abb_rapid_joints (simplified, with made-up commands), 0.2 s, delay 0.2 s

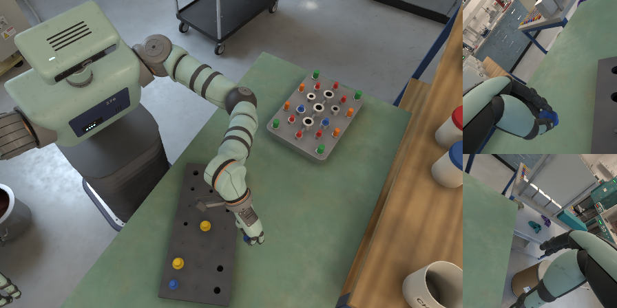R joints 157 95 -95 103 -122 116 -169, 508 -325 334, 0 0 -100, 98 -21 0, 81, tips 13 -10 103, 18 89 104, 3 90 105. L joints 100 38 -50 77 84 -106 86, 704 70 112, 1 0 -100, -100 0 -1, 4, tips 12 -31 104, 21 -48 106, 5 -47 104. Torso joints 101. Base. Camera 845 -125 908, -37 35 -86, 68 74 1
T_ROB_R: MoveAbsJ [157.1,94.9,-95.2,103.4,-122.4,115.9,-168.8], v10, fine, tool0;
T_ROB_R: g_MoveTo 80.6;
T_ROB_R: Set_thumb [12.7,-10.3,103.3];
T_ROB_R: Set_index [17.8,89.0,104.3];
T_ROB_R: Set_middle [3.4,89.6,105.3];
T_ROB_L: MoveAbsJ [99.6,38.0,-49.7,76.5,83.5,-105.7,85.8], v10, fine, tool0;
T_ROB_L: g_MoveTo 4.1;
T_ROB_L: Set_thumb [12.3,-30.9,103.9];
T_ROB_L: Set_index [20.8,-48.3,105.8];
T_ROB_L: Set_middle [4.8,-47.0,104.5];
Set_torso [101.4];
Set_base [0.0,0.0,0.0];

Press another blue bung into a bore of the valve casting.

T_ROB_R: MoveAbsJ [157.3,94.9,-95.2,103.3,-122.5,116.2,-169.0], v10, fine, tool0;
T_ROB_R: Set_thumb [12.6,-10.3,103.3];
T_ROB_L: MoveAbsJ [94.6,53.5,-49.0,89.6,89.8,-109.7,93.6], v400, fine, tool0;
T_ROB_L: g_MoveTo 0.0;
T_ROB_L: Set_thumb [14.1,-42.5,99.8];
T_ROB_L: Set_index [18.7,-39.4,102.8];
T_ROB_L: Set_middle [4.8,-42.5,102.5];
Set_base [0.1,0.1,0.0];
